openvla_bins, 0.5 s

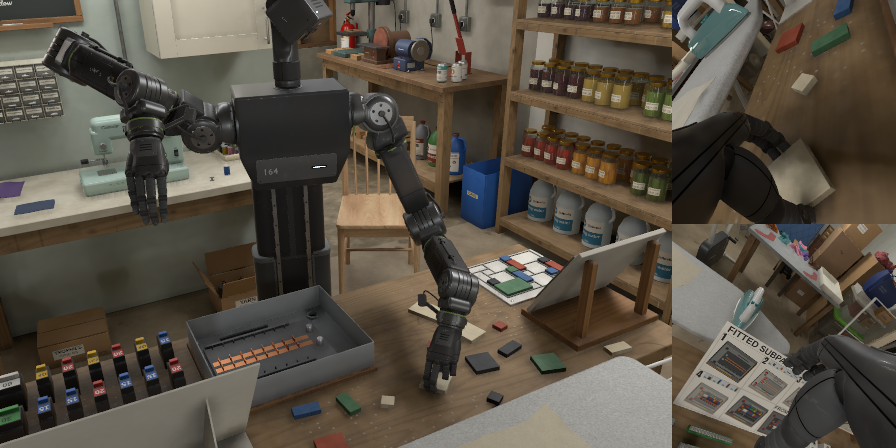R -297 -30 1019, 3 91 41, 22 39 -89, 81, tips 13 -10 103, 18 89 104, 3 90 105, -11 90 102, -24 88 86. L 213 330 1272, 3 91 40, 43 -38 82, 53, tips 13 -6 104, 20 -72 105, 6 -72 105, -8 -33 55, -18 -33 49. Base. Camera 837, -3 -91 -41

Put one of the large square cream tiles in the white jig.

128 128 128 128 128 128 255 128 128 128 128 128 128 128 128 128 128 128 128 128 128 128 133 112 132 128 123 126 118 128 125 128 127 131 128 128 130 128 128 128 126 128 128 126 128 128 128
